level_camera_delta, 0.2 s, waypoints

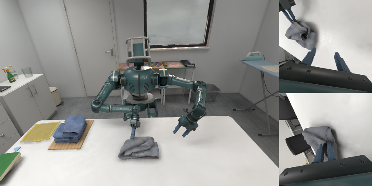R -79 757 750, -14 65 -74, 13 76 64, 12. L 236 664 680, -46 89 1, 89 46 0, 61. Base. Camera 803, -2 46 89, 100 4 0

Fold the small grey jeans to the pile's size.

R500500500500500500497 L500500500500500500500 B500500500
